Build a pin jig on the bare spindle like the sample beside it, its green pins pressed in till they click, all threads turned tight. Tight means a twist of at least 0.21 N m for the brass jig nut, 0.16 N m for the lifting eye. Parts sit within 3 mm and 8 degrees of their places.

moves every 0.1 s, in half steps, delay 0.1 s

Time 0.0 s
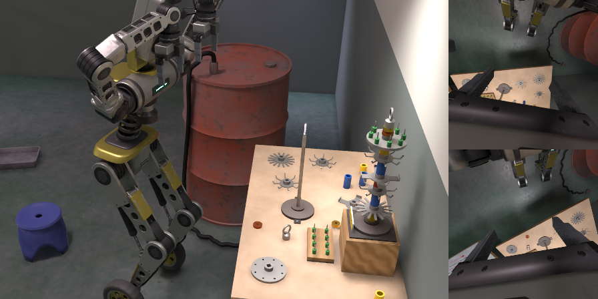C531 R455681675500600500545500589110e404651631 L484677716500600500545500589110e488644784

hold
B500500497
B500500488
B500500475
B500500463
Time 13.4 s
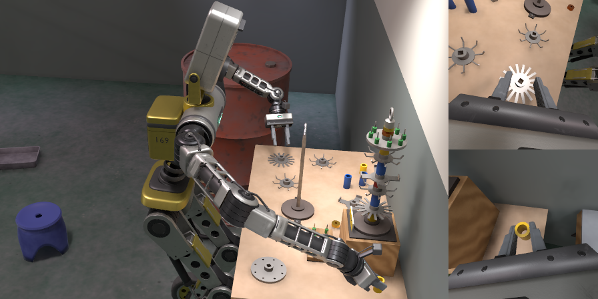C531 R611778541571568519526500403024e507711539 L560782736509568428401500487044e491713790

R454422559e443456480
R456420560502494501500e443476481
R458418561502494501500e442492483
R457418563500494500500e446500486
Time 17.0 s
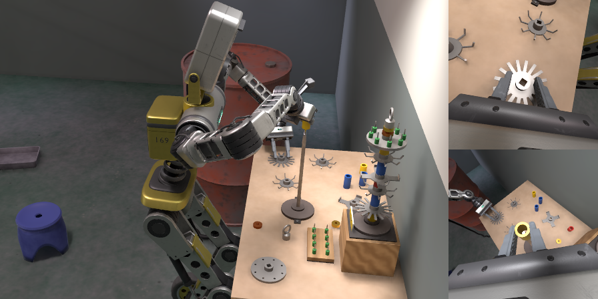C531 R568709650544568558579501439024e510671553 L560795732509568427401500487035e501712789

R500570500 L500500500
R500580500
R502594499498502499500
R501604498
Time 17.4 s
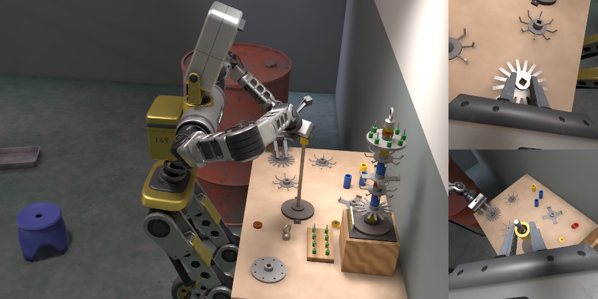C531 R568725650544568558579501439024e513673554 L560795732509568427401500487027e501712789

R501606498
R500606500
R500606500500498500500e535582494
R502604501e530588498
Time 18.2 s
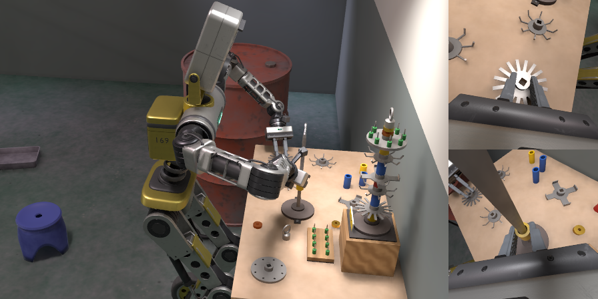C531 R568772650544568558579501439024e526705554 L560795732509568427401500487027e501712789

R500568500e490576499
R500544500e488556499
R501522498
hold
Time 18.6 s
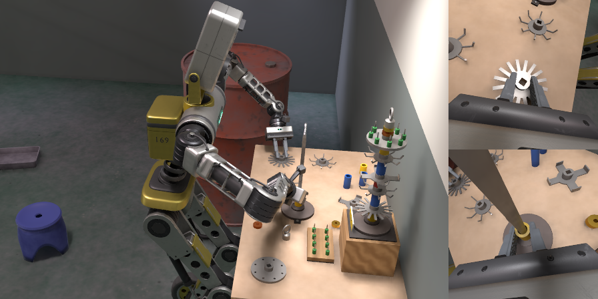C531 R568787650544569558579500439024e525722554 L560795732509568427401500487027e501712789

hold
R500500500500500500521 L500482500
L501460498
L501434490
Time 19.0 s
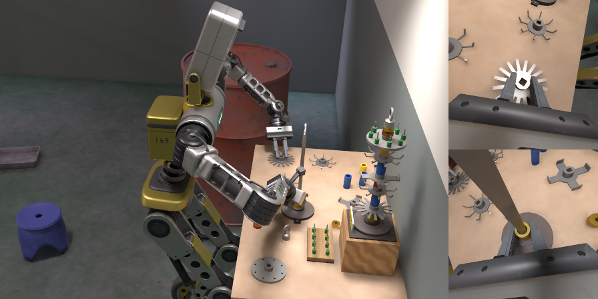C531 R568788650545568558579500439042e524723554 L560794732509568427401500487027e500712789

R499498498 L500416479
R491488489 L500412463502498501500
R480474475 L500414450
R469460456 L502414444500498500500
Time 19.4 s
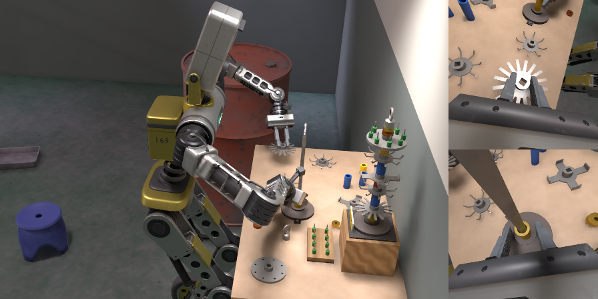C531 R567787649544568558579500439045e524722552 L560777727510569428401500487027e492712790

R464454446 L502416444500496500500
R475464451e455454462 L502416444
R488480461499502502500e471464479 L502416444500498500500
R499490466 L502416444501496502500
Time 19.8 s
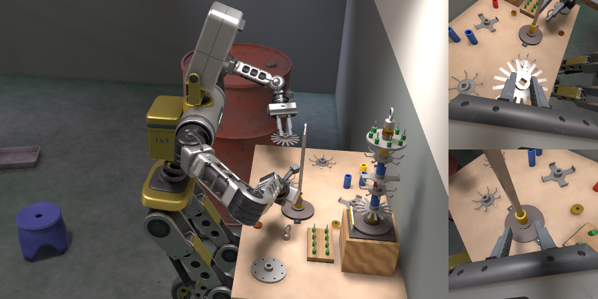C531 R560778638545568558579500439045e514714543 L560758715511570429401500485027e492711790

R502490463499500502500 L502416444
R506478443e453468476 L502416444500496500500e526492497
R511462424500498500500e432464468 L501416446e520492497
R515448419e427460473 L501414446500496500500
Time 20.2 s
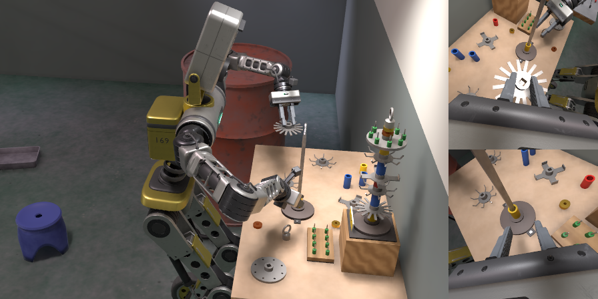C531 R561775629544569557579501438045e506708538 L561739703513570430402500482027e500709789

R517442426e429478478 L503414445499494502500
R512452443500500500500e440504483 L502418442499494502500
R507468462e458516488 L499418439498494499500
R503484482e481508494 L498422435498494499500
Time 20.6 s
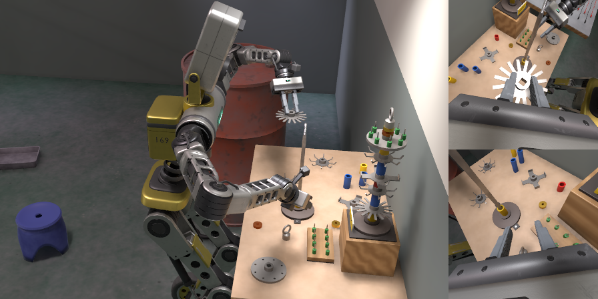C531 R564763613545568558579501438045e490704533 L561721691515571431402500478027e513703785

L499426431496494499500
L500430429496494499500
L499440431496494499500
L499470446
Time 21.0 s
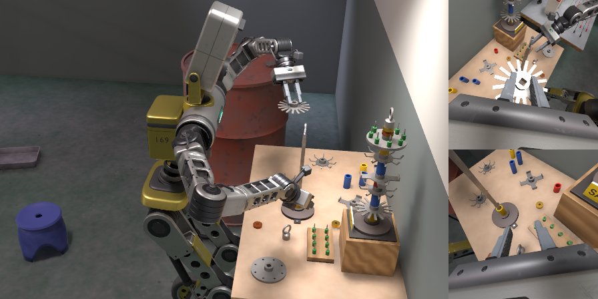C531 R565761610544569558579501438045e488705532 L561704676519569431404500474027e528693777

R500500500 L502498463498498499500
L503506482
hold
hold
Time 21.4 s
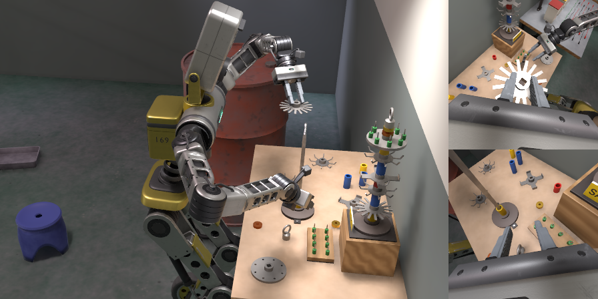C531 R565761610544569558579501438045e488705532 L561701667521569430404500472027e534688771

hold
L506500481
L512500458498498499500
L520500431498496499500
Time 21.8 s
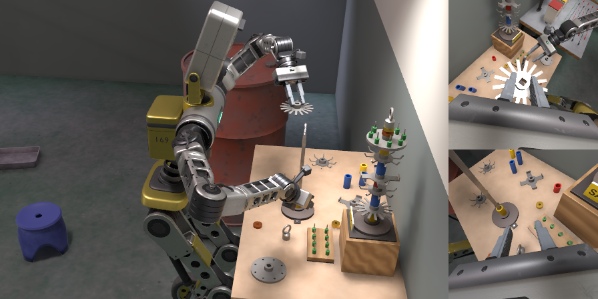C531 R565761610544569558579501438045e488705532 L562701664521568430404500472027e535687770

L524500417500496500500
L521508429500496500500
L514518450
L509528477
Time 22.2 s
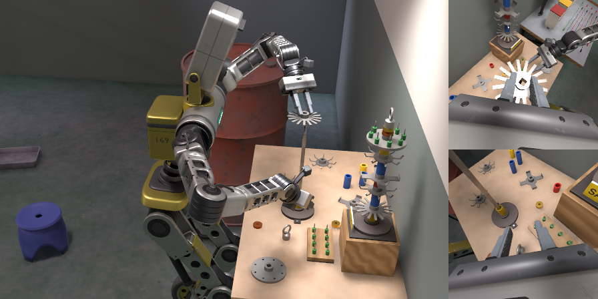C531 R565761610544569558579501438045e488705532 L566702648523568431405500469027e544682757

L504536495
L500548500
L500556500e500514506
L500560500
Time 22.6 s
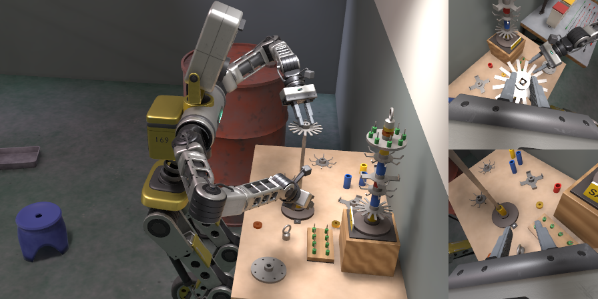C531 R565761610544569558579501438045e488705532 L567712646523568430405500469027e547685755

L499560502
L499574502
L500588500
L500598500
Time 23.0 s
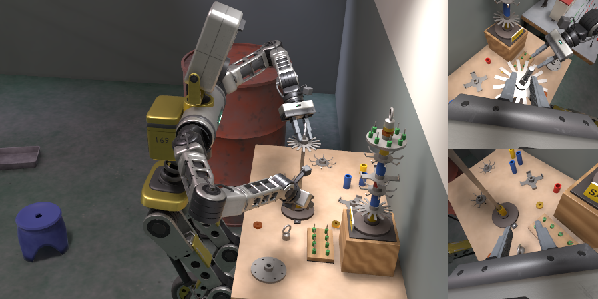C531 R565761610544569558579501438045e488705532 L567727646523568430405500469027e548690756

L500602500e513546499
L500604500e512548495
L500604500e511554491
Re500498500 L500604500e510562493
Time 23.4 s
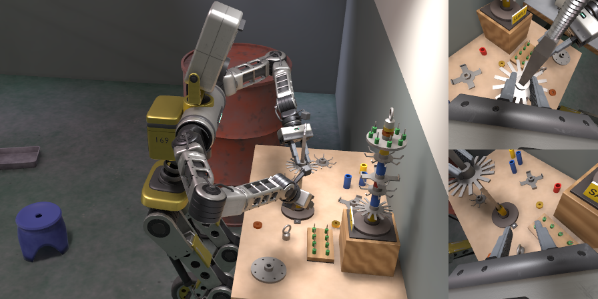C531 R565761610544569558579501438045e488705532 L567750646523568430405500469027e550700756

Re502492501 L500600500e506566493
L500596500e503566490
L500590500e499560496
L500566500e497546495
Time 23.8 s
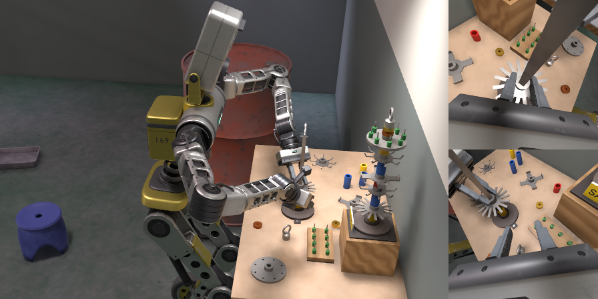C531 R565761610544569558579501438045e488704533 L567772646523568430405499469027e552714754

L500542500e497530495
L500520500e499514498
Le501502498
hold
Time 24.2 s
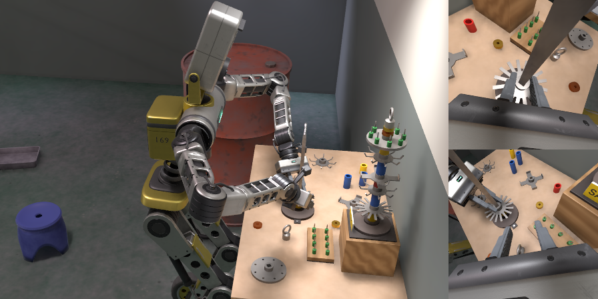C531 R565761610544569558579501438045e488704533 L567780646523568430405500469027e551721753

L500502500
L500502500500500500519
hold
hold
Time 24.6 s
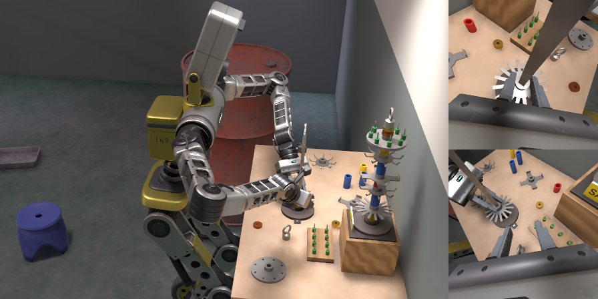C531 R565761610544569558579501438045e488704533 L567780646523568430405500469043e551721753

hold
L499496502
L496488513
L492478529
L487470538
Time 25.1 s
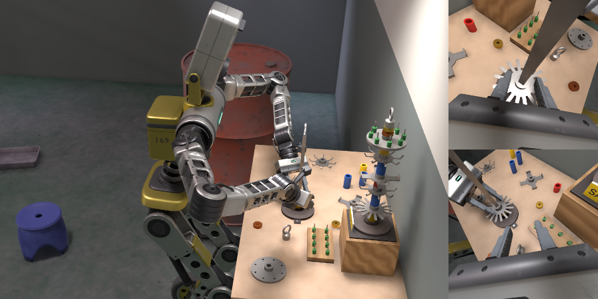C531 R565761610544569558579501438045e488704532 L566779647523568430405500469046e551721755

L486466540
L491474531
L498484522
L514488529500498500500
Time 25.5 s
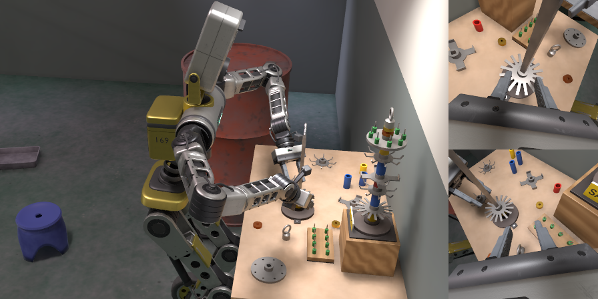C531 R565761610544569558579501438045e488704532 L564773655523568430405500469046e546715763

L533488543e480462525
Re498506499 L558492552502498501500e481454522
Re498506499 L576496553e485460515
L585498552500498500500e492468506
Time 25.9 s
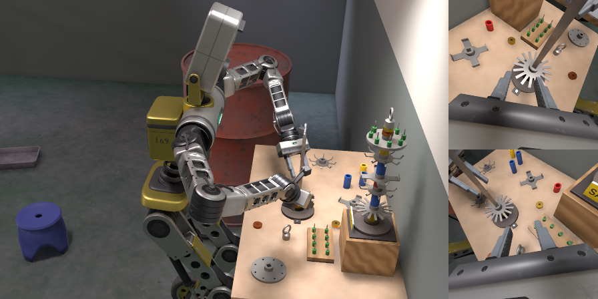C531 R564761610544569558579501438045e488705532 L571770664524568431405500467046e541708768

L587500552500496500497e495490503
L587500550
L586500548500498500500
L587500544500498500500
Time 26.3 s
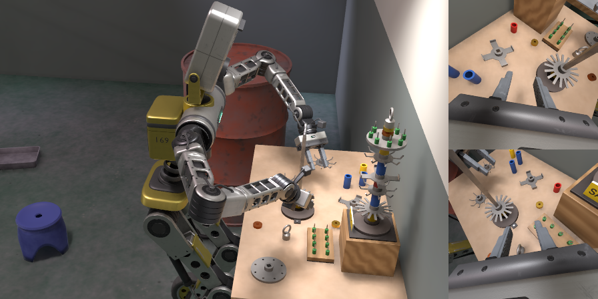C531 R564761610544569558579501438045e488705532 L590770676525568432406500465043e540706769

L588504540500496500500
L588510536
L580516532501498498500
L554526516501498498500
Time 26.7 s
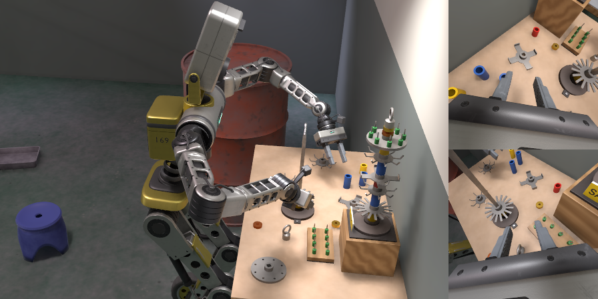C531 R565761610544569558579501438045e488705532 L610771685526568432407499463043e543712767

L527532501
L509522498
L502508501
hold
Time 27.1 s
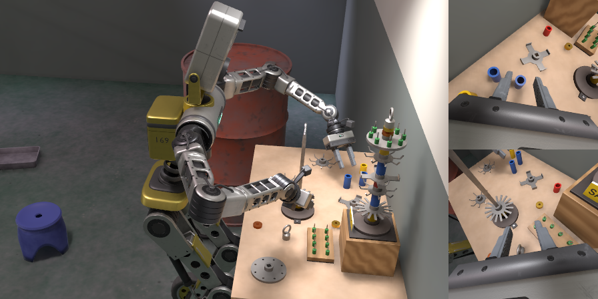C531 R565761610544569558579501438045e488705532 L618777687527568432407500463043e546717762

hold
L502514494
L505528489
L506544485
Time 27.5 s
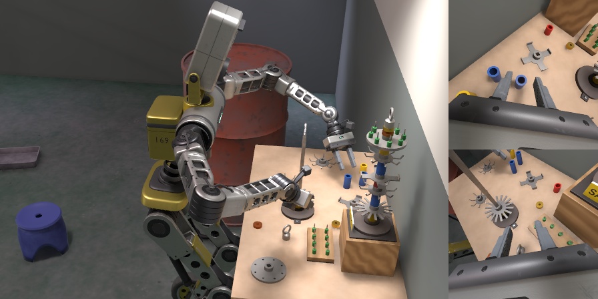C531 R564761610544569558579501438045e488705532 L618779686527568432407500463043e546717762

L506554485
L503548488
L502534494
L500518500
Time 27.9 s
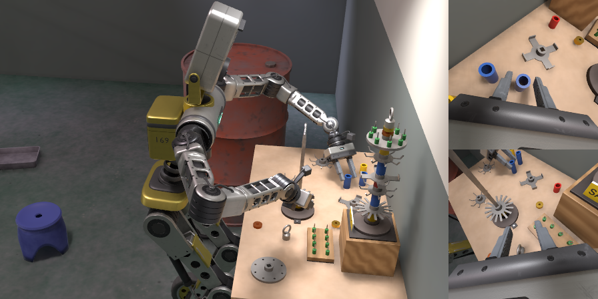C531 R565761610544569558579501438045e488705532 L619789683527568432407500463043e548724758

hold
hold
L500500500500500500460
L500500500500500500460
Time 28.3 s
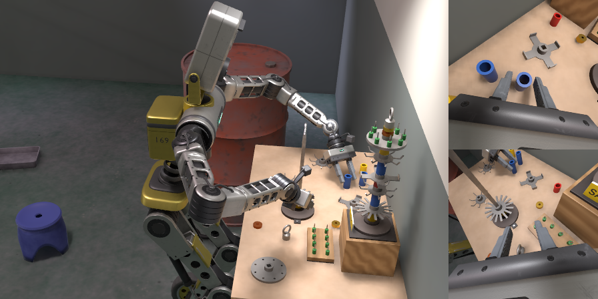C531 R565761610544569558579501438045e488705532 L619790683527568432407500463042e548725757

L500500500500500500472
hold
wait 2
L500482500
L498458499
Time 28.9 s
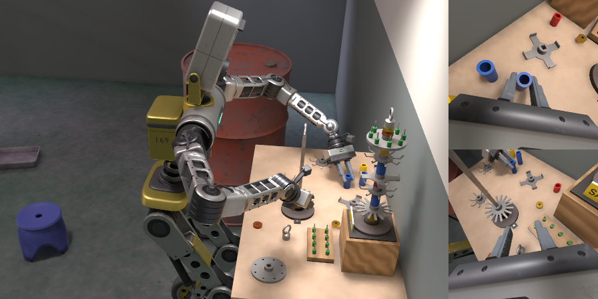C531 R565761610544569558579501438045e488705532 L619790683527568432407500463026e548725757

L491434495e497452518
Re500496500 L482416491e494440521
L470410483
L459412478
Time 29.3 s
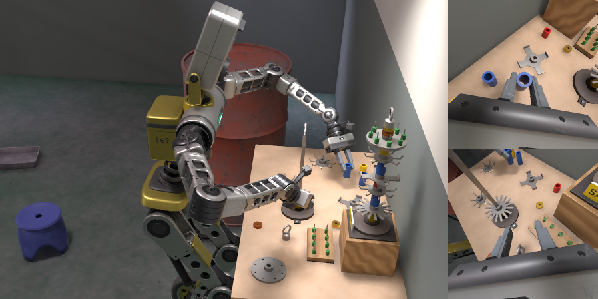C531 R565761610544569558579501438045e488705532 L616774682528568432407500462026e547716761

L453416476
L453414474
L453414474
L453414474e482452511
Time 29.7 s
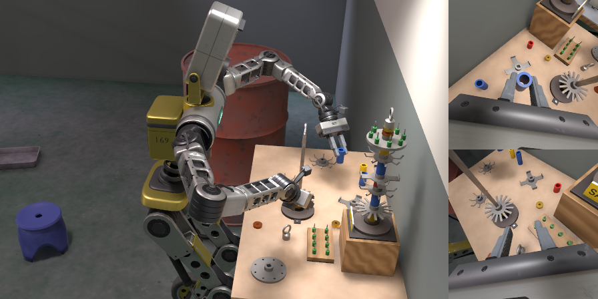C531 R565761610544569558579501438045e488705532 L606755676528568432407500462026e544704765

L451416473e484450506
L451416473
L453416474498500499500
L453414474
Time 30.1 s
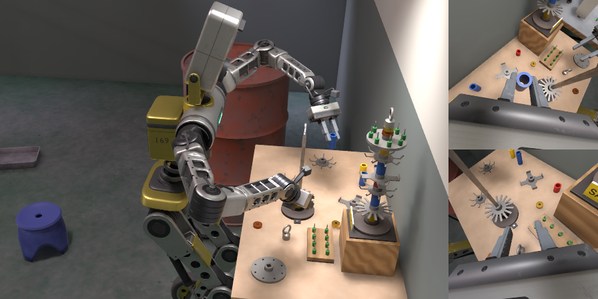C531 R565761610544569558579501438045e488705532 L595736671528568432407500462026e540693767

L452416472
L453416470
L451418467e489454488
L450418465498500499500e490452485
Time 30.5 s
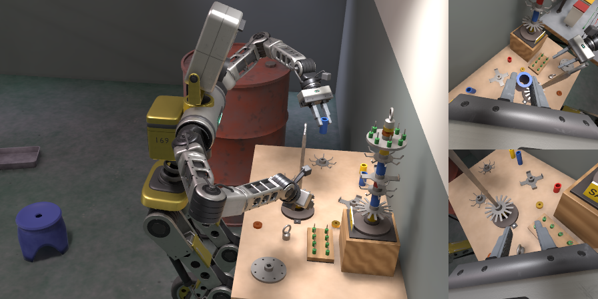C531 R565761610544569558579501438045e488705532 L585717664528567432407500462026e537685767

L449422460e494454477
L449428454e496450470
L449434448501500502500e497446462
L452444449e498450458
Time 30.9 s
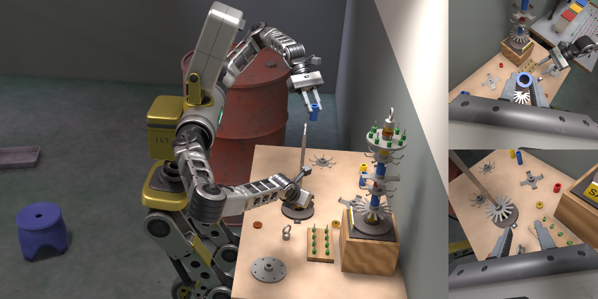C531 R565761610544569558579501438045e488705532 L573701655528567432408500462026e535674762

L467470457
L484498470
L494508484500502500500
L499504496
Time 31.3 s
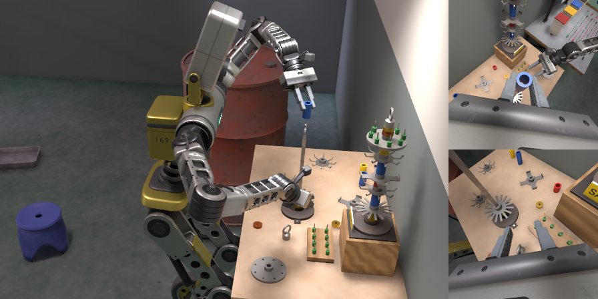C531 R565761610544569558579501438045e488705532 L567696647528568432408500462026e535666754

hold
hold
L502518501
L502538501
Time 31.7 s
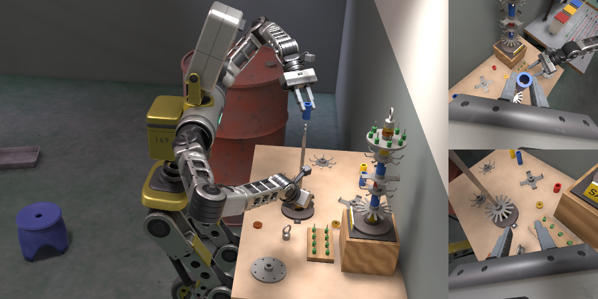C531 R565761610544569558579501438045e488705532 L567696646527568432407500463026e536666754

L500552500
L500556500
L500560500
L500560500e505504497
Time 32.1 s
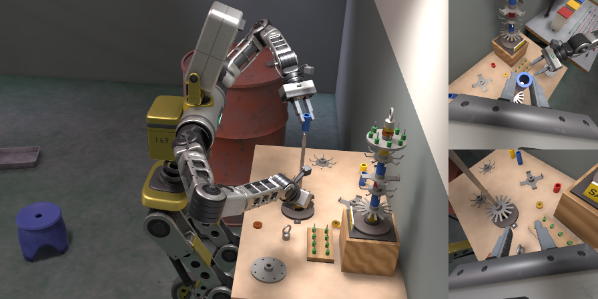C531 R565761610544569558579501438045e488705532 L567708646527568432407500463026e537669754

L500568500
L500578500
L502590501
L502598501
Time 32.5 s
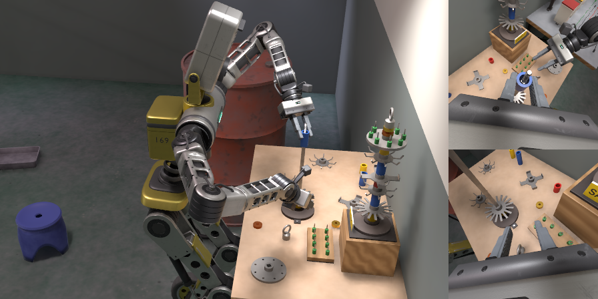C531 R564761610544569558579501438045e488705532 L567724646527568432407500463026e540671753

L500604500
L500604500
L500602500e541574489
L502600501e534582489
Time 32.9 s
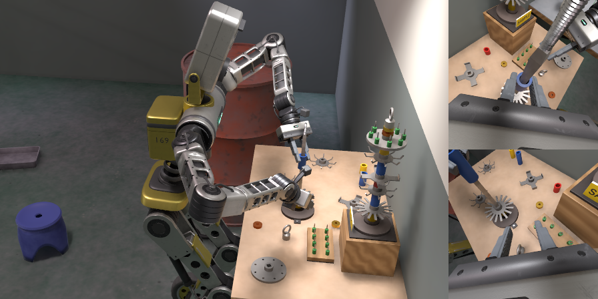C531 R565761610544569558579501438045e488705532 L567747646527568432407500463026e548681751

L502596501e527586491
L502586501
L500564500
L500542500
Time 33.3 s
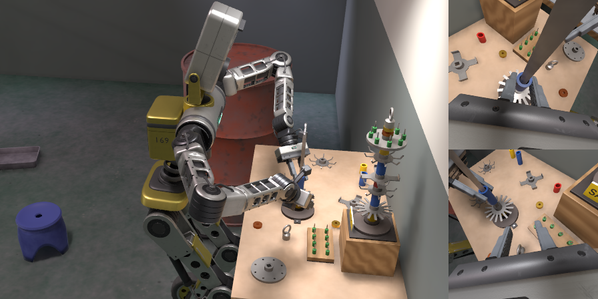C531 R565761610544569558579501438045e488705532 L567768646527568432407500463026e554699750

L502520501
hold
hold
hold
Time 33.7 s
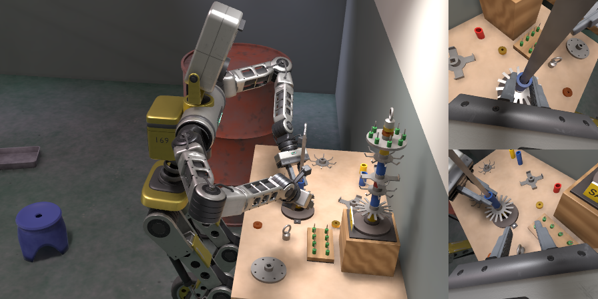C531 R565761610544569558579501438045e488705532 L567771646527568432407500463026e554705750

L500502500502498501519
hold
L501500498500500500500
hold
L496492507
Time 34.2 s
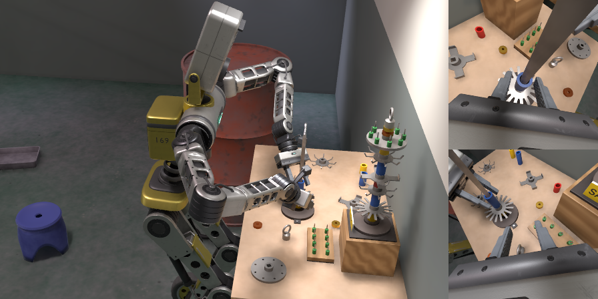C531 R565761610544569558579501438045e488705532 L567771646528568433408500462045e555705749

L490482520e486492527
L487474532e477492537
L484468539
L485470537
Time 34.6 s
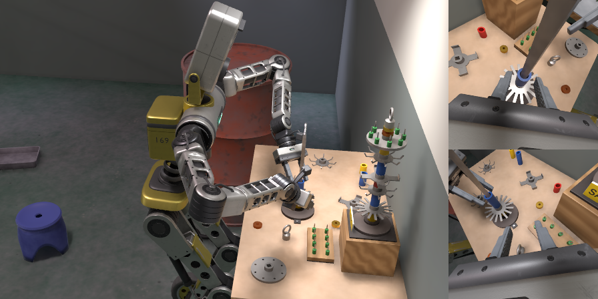C531 R565761610544569558579501438045e488705532 L566768650528568432408500462045e552703754

L489480524
L495494526
L498504543
L496518563e449516560
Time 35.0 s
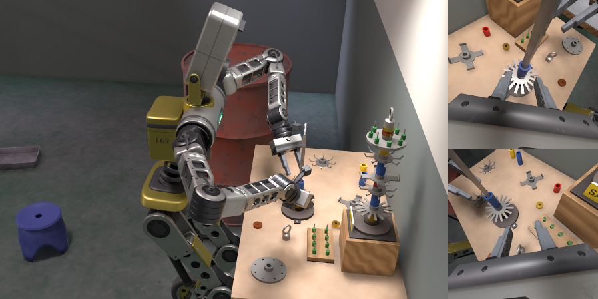C531 R565761610544569558579501438045e488705532 L563763657528568433408500462045e546700762

L498534579e433536566
L498544587e417544572
L491540589500502500500e406538566
L487532588e398528558
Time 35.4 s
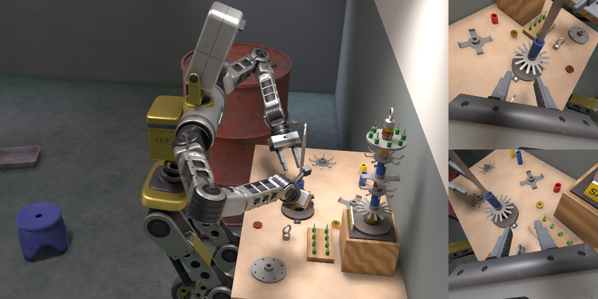C531 R565761610544569558579501438045e488705532 L563770674528568432408500462045e531706776

L490532587e404522545
L493538567500500500500
L497540530
L500532506
